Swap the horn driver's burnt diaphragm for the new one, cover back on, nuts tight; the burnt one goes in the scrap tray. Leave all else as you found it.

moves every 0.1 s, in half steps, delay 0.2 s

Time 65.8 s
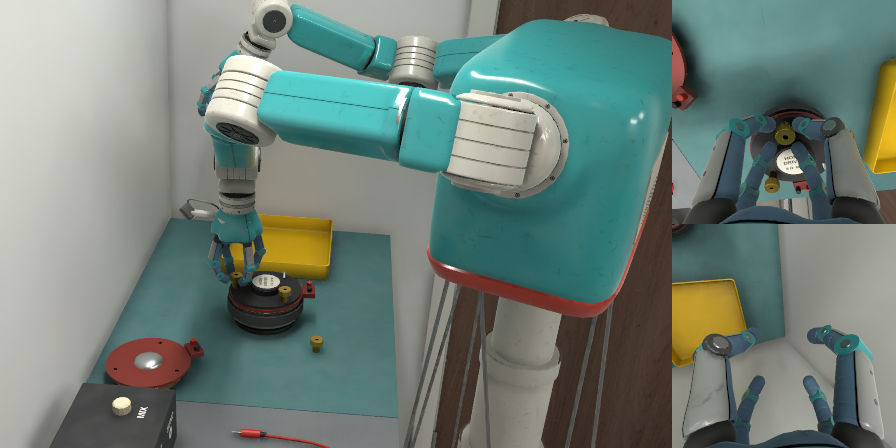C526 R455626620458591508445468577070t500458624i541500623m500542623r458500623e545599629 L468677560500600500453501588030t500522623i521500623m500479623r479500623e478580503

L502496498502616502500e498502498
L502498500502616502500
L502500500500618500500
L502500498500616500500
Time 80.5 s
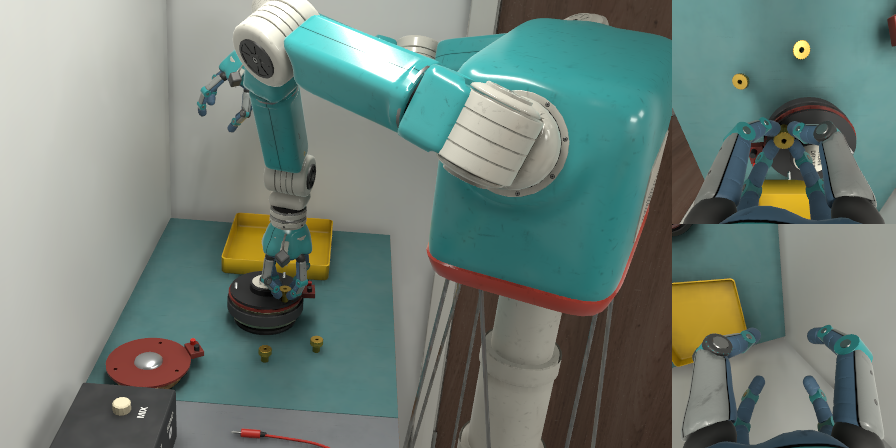C526 R455626620458591508445468577070t500458624i541500623m500542623r458500623e545599629 L489678551499600500427500431018t500515623i515500623m500484623r484500623e487562514

L502494498500614500500t500504499i504500499m500496499r497500499
L502494498500618500500t500505500i505500500m500496500r496500499
L502496500500618500500
L500496500502616500500i503500501r498500500
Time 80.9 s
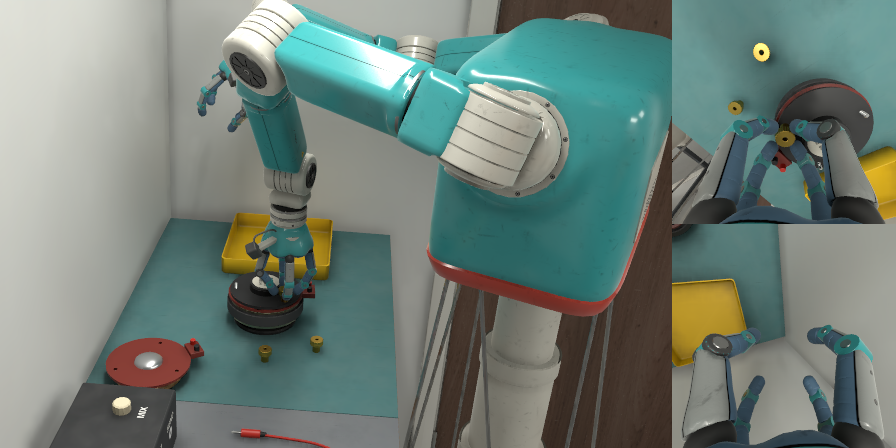C526 R455626620458591508445468577070t500458624i541500623m500542623r458500623e545599629 L489677551500600500400500494025t500519623i518500622m500481623r481500623e483564510

L502496500502618500500
L502496500500618500500
L502498498500618500500e494510490
L500498498502616500500
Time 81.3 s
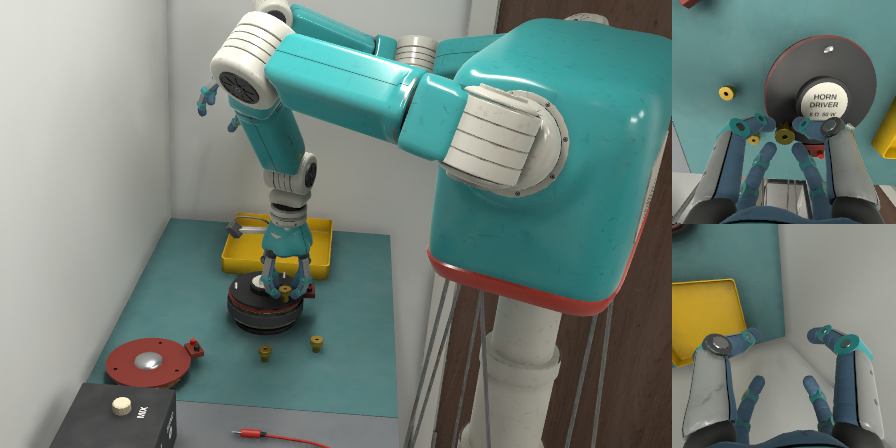C526 R455626620458591508445468577070t500458624i541500623m500542623r458500623e545599629 L489677551500600500433500574030t500522623i521500623m500479623r478500623e480568506

L502496498502618500500
L502496500500618500500
L502498500500618500500
L500498500502618500500e497506495
